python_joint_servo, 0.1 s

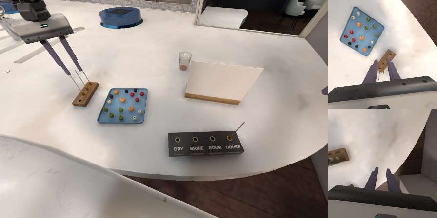R joints -66 146 60 42 115 -94 -162, 599 -395 177, 0 0 -100, -24 -97 0, 30. L joints 127 76 -112 87 -82 105 -110, 417 505 176, 1 -1 -100, -87 50 -1, 32. Torso joints 399. Base. Head 20 51. Camera 142 26 443, 60 22 -77, 34 -94 0
right.servo_j([-1.155, 2.557, 1.053, 0.727, 2.002, -1.648, -2.832])
right.gripper.move(0.030)
left.servo_j([2.219, 1.331, -1.946, 1.513, -1.425, 1.827, -1.916])
left.gripper.move(0.032)
torso.move(0.399)
base.move(0.000, 0.000, 0.000)
head.move(0.347, 0.883)

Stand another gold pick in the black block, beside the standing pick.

right.servo_j([-1.155, 2.557, 1.053, 0.726, 2.002, -1.648, -2.833])
left.servo_j([2.196, 1.341, -1.941, 1.408, -1.474, 1.823, -2.036])
